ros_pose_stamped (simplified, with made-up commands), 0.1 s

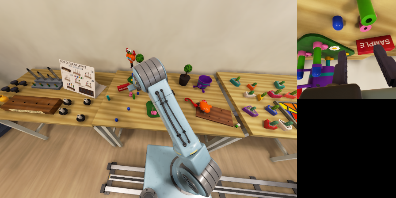R 607 353 93, 42 27 -86, -56 83 -1, 43. Base. Camera 16 192 693, 63 6 -78, 10 -100 0
pose: {position: {x: 0.6074, y: 0.3528, z: 0.0929}, orientation: {x: -0.284, y: 0.923, z: 0.071, w: 0.251}}
gripper: {position: 0.0430}
base: {forward: 0.0000, left: 0.0000, turn_left: 0.000}

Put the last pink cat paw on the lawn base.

pose: {position: {x: 0.6128, y: 0.3665, z: 0.0842}, orientation: {x: -0.211, y: 0.942, z: 0.051, w: 0.258}}
base: {forward: 0.0000, left: -0.0002, turn_left: 0.000}
